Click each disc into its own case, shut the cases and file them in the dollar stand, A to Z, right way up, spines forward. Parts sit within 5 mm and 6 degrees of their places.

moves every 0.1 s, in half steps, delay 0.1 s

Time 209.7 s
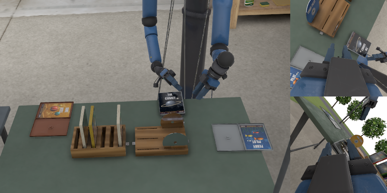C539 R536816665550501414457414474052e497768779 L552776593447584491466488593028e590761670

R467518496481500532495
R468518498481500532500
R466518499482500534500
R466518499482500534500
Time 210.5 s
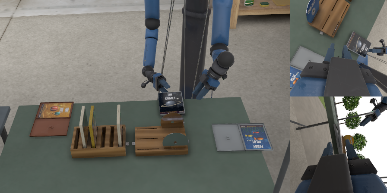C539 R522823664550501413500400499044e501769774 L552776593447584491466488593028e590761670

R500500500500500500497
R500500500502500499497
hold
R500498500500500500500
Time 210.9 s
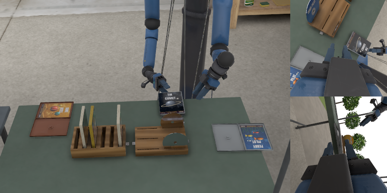C539 R522824664550501413501400499041e501769773 L552776593447584491466488593028e590761670

hold
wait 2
R512500485
R522500471
R525500466499500498500
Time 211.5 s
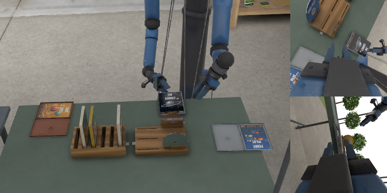C539 R523823663550501413500400499041e501769772 L552776593447584491466488593028e590761670

R521500470
R513500481
R504498494
hold
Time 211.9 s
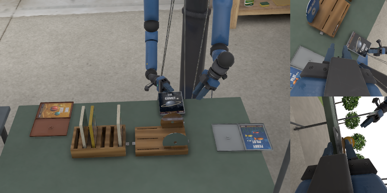C539 R527823657550500413499400500041e500770767 L552776593447584491466488593028e590761670

R501500502498500501460
hold
hold
hold
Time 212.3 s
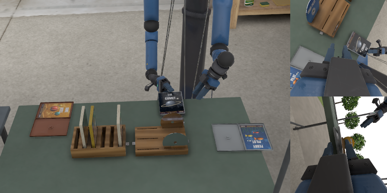C539 R527823657550499413500400501041e500770767 L552776593447584491466488593028e590761670

hold
hold
hold
hold
R492472494501506496500
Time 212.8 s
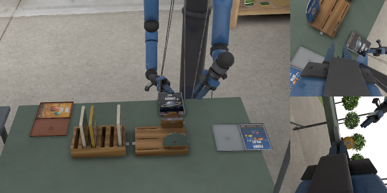C539 R527823657550500413500400500013e500770767 L552776593447584491466488593028e590761670

R482446489503514491500
R468440481506522485500
R455448473507528483500
R444454466508530480500
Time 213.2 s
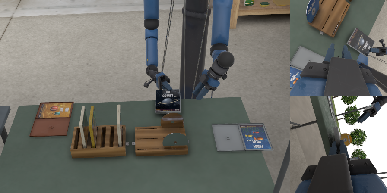C539 R523815654541500409493400497013e499769773 L552776593447584491466488593028e590761670

R437460462508530480500
R432464462510530480500
R430464460511530482500
R425466460511530482500
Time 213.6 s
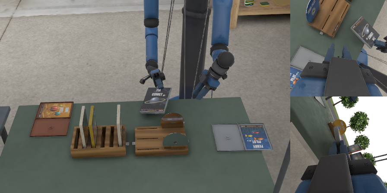C539 R510806646520502402477403493013e500769775 L552776593447584491466488593028e590761670

R423468460510530480500
R421468461510530480500
R420466462511530482500
R418468462513530481500
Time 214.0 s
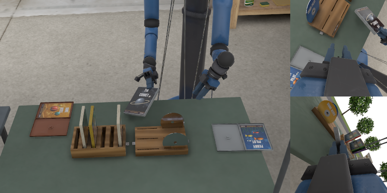C539 R494799637498510400461408492013e500769772 L552776593447584491466488593028e590761670

R416468463513530481500
R416466465510528480500
R415466467510528480500
R416468469513528481500
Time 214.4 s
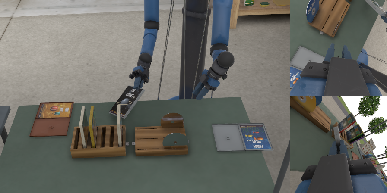C539 R476792629479521404446416494013e500770764 L552776593447584491466488593028e590761670

R416466469513528481500
R413464473514526478500
R409464476513526477500
R408462476515524476500
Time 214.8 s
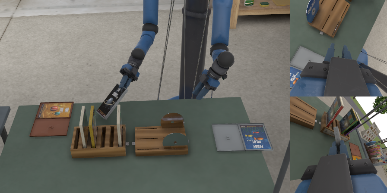C539 R457785623465535413432426498013e497769751 L552776593447584491466488593028e590761670

R406462479515522476500
R406460483515520476500
R405460488515520476500
R406456490515518476500
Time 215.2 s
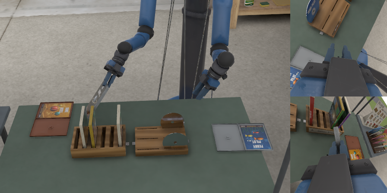C539 R437777618459552425420441503013e489765735 L552776593447584491466488593028e590761670

R406454492517516475500
R408454495517516475500
R415456499513514477500
R448470501508508485500
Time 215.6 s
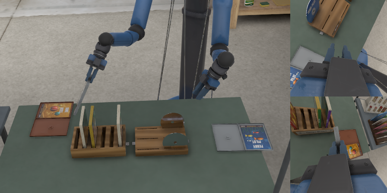C539 R416768616462568438410457507013e475755718 L552776593447584491466488593028e590761670

hold
hold
hold
hold
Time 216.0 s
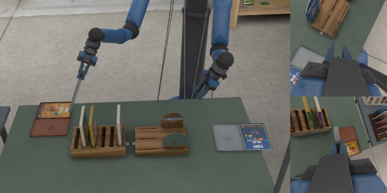C539 R409764616465573442408463509013e469750713 L552776593447584491466488593028e590761670

hold
hold
R500502500
hold
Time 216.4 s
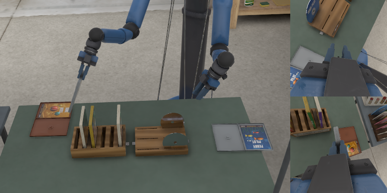C539 R409764616465573442408463509013e470750713 L552776593447584491466488593028e590761670

hold
hold
B501500501
B505499503
B511497506
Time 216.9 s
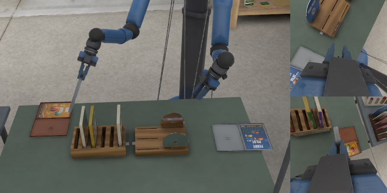C539 R409764616465573441408463509013e470750713 L552776593447584491466488593028e590761670

R499500498 B517495509
B522493512
B526492514
B529492516
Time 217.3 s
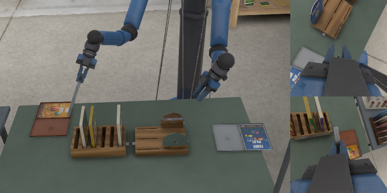C539 R408764607466573440408462507013e466750706 L551776588447584490464489593028e588761666

B531492517
B531491517
B531491517
B530492517
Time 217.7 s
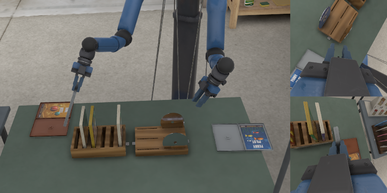C539 R406764589469573439407463502013e459750691 L550776578448584487459488591028e582761658

B528493516
B524493513
B519494511
B514496508
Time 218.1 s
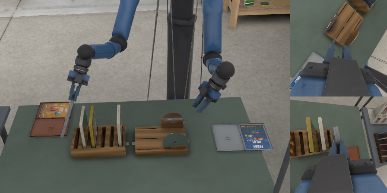C539 R405765573472573438407463498013e453750678 L549776568449584485455488588028e578761650

B509498505
hold
hold
hold
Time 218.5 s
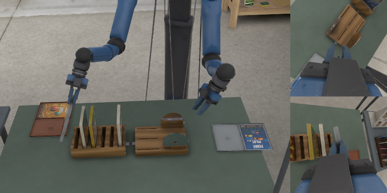C539 R405765567473573437407463496013e451750672 L549776565449584484453488588028e577761647

R502490489506502487500
R503486473513502473500
R504482465517502468500
R506484468517502468500
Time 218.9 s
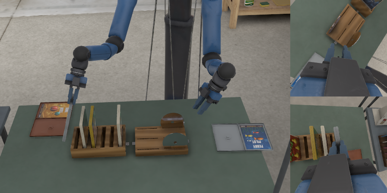C539 R406763565480578441404472496013e448745667 L550776566449584484453489588028e577761647

R507480470514504467500
R505478475513504469500
R503482485507502482500
hold
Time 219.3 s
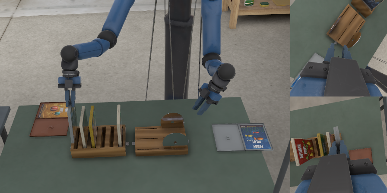C539 R407759558499587451400497496013e441730656 L549776565449584484453488588028e577761647

hold
hold
hold
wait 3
R500524500502498500500
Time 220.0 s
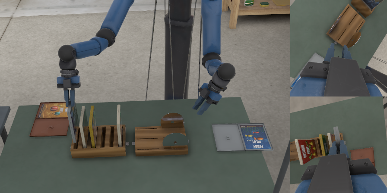C539 R407759557501587451400499496013e440728655 L549776565449584484453488588028e577761647

R500550498
R500558498
R500556500
R500554500
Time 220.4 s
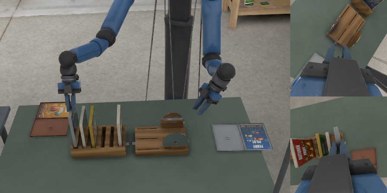C539 R407767557502588452400499495013e441729656 L549776565449584484453488588028e577761647

R500550502
R500530502
R500510502
hold
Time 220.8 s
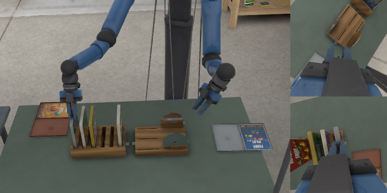C539 R407778557502588452400499495013e441731657 L549776565449584484453488588028e577761647

hold
R500498500500500500514
hold
hold
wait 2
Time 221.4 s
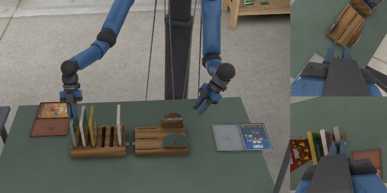C539 R407778557501588452400499495020e441731657 L549776565449584484453488588028e577761647

hold
R499488508
R499468518
R498450523
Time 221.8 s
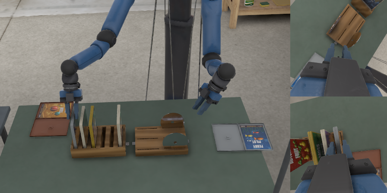C539 R407777557501588452400499495027e441731657 L549776565449584484453488588028e577761647

R499440518
R500450510
R501476504
hold
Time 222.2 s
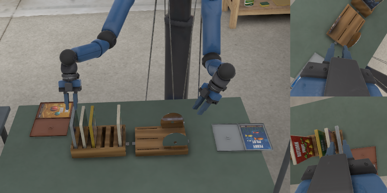C539 R407765561501588452400499495027e441733659 L549776565449584484453488588028e577761647

hold
hold
B503498500
B508492500
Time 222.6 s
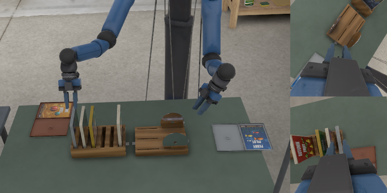C539 R407765561501588452400499495027e441733659 L549776565449584484453488588028e577761647

B515484500
R493506497502500500500 B521477499
B525473499
B524474499
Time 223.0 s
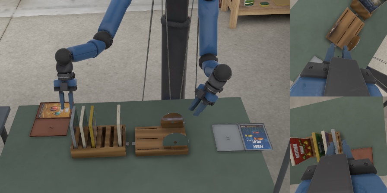C539 R400764558501588452400498495027e433733655 L543776562448584484454488588028e569761644

B520478499
B513485499
B506494500
hold
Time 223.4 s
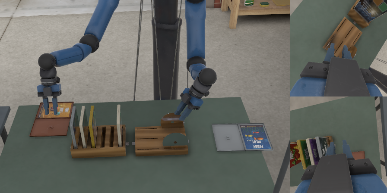C539 R384766553502588453400500496027e420732650 L527777556449585484454488588028e556761638

R509492502
hold
hold
hold
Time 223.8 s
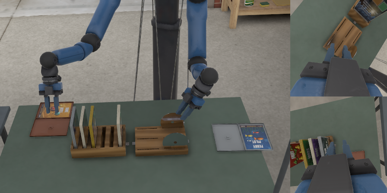C539 R387764553501588453400499496027e421732650 L530776557448584484454488588028e556761638

hold
hold
hold
hold
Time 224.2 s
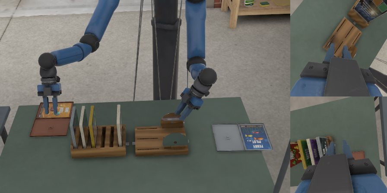C539 R385765553501588453400499496027e420732650 L528776556449584484454488588028e556761638

R489516518504514497500
R476536535509528492500
R473542542510534490500
R475540541508534490500
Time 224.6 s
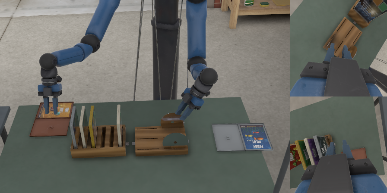C539 R384769557499590455400502506027e420734652 L529776557449584484454488588028e556761638

R478540543509534492500
R478540545511534492497
R478538543509534492500
R478540545509534492500
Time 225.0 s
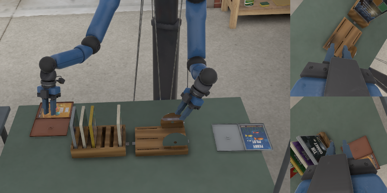C539 R378778566494593463406507532027e420739656 L529776557449584484454488588028e556761638

R480540545510532490500
R480540546510532490500
R480538546509534492500
R483538548509534492500
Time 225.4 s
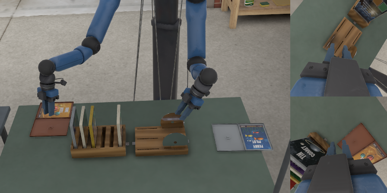C539 R374787576493596471417510555024e420742660 L529776557449584484454488588028e556761638

R483538548509534492500
R483538548509534492497
R485538550511534492500
R485538550511534492497
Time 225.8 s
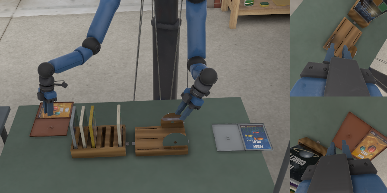C539 R370795586492598480435510576024e419745664 L529776557449584484454488588028e556761638

R487538547509534492500
R489538547509534494500
R489538547509534494500
R489538547509534492500
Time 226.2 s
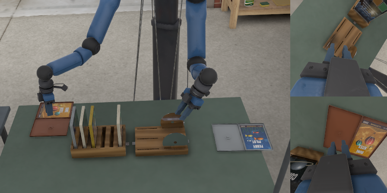C539 R367804597493599489458507590021e418748668 L529776557449584484454488588028e556761638

R492538544509532492500
R494538542507532493500
R497542537507534495500
R500540531507532495500
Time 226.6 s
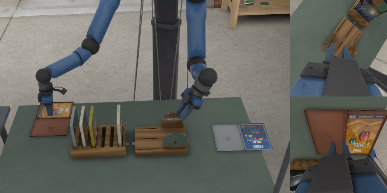C539 R365813607497600496483503598021e417749671 L529776557449584484454488588028e556761638

R499524518506520497500
hold
hold
hold
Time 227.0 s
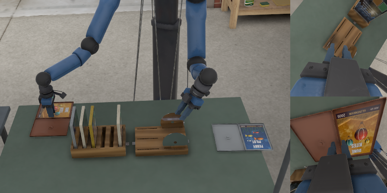C539 R364818611499600500498500600021e416749671 L529776557449584484454488588028e556761638

hold
hold
R500500502
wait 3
R500510500
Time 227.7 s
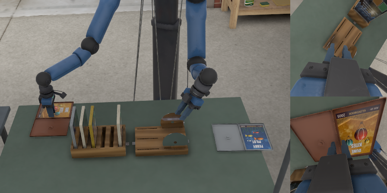C539 R365818611499600500498500600021e416749671 L529776557449584484454488588028e556761638

R498524500500500498500
R498528500
R498526500
R500516500498500500500
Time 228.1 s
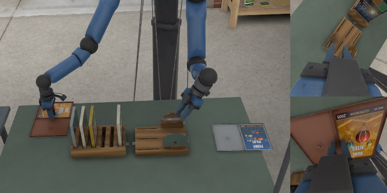C539 R364823611500600501498499600021e415748671 L529776557449584484454488588028e556761638

hold
hold
R500500500500502500479
hold
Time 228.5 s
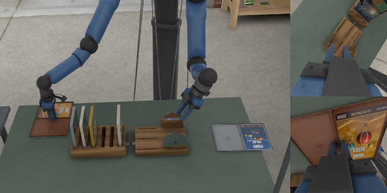C539 R364825611500600500498500600021e415748671 L529776557449584484454488588028e556761638

R500498500500500500500
hold
hold
hold
R500494500
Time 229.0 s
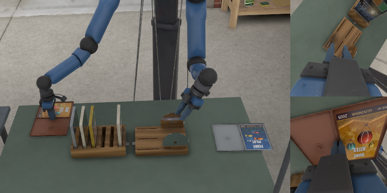C539 R364825611500600500499500600005e415748671 L529776557449584484454488588028e556761638

R500462500
R500434500
R500450502
hold
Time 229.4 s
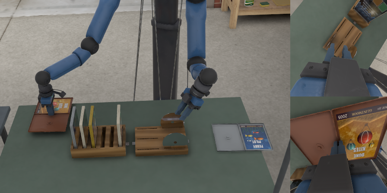C539 R364816611500600499499501600005e416749672 L529776557449584484454488588028e556761638

R500498500
hold
hold
hold
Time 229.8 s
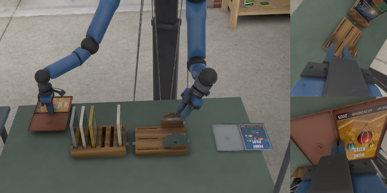C539 R364815611500600500499500600005e416749672 L529776557449584484454488588028e556761638

B496499496
B484496486
B468493474
B457491466
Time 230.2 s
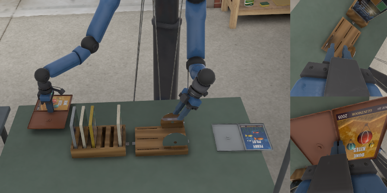C539 R362816618500600501501499600005e416749676 L525778559448584486456488589028e555761640

B454491464
B461492469
B476495481
hold
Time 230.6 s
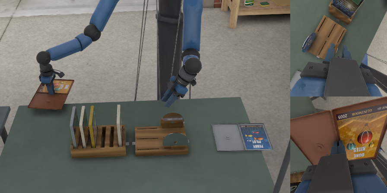C539 R356814656500600498511502599005e415749705 L513775581447584490465489593028e550761655

hold
hold
R499502498
hold
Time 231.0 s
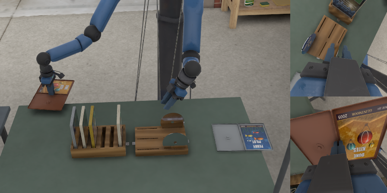C539 R356816652500600501511499599005e416749707 L512778576447584491465488593028e550761656

hold
hold
hold
hold
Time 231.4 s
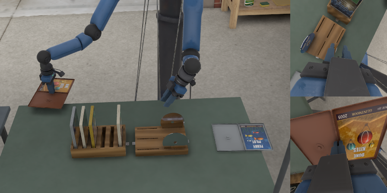C539 R356815655500600499512501599005e416749708 L512776580447584491466489593028e550761656

hold
R534500489500484500500 B500500500
R567500480500468500500
R582502475500462500500
